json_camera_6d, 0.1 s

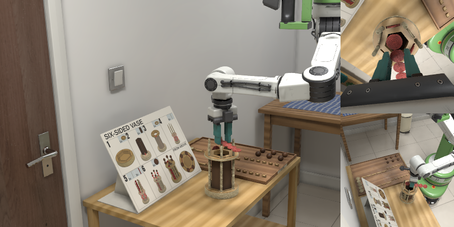R 188 93 1661, 4 96 28, 91 -15 38, 31. Base. Camera 774, -3 -96 -28
{"arm": {"position": [0.188, 0.093, 1.661], "rotation": [-0.403, -0.244, 0.882, 0.915, -0.145, 0.377], "gripper": 0.031}, "base": [0.000, 0.000, 0.000]}

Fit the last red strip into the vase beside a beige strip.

{"arm": {"position": [0.188, 0.117, 1.669], "rotation": [-0.402, -0.246, 0.882, 0.915, -0.144, 0.377], "gripper": 0.029}, "base": [0.000, 0.000, 0.000]}
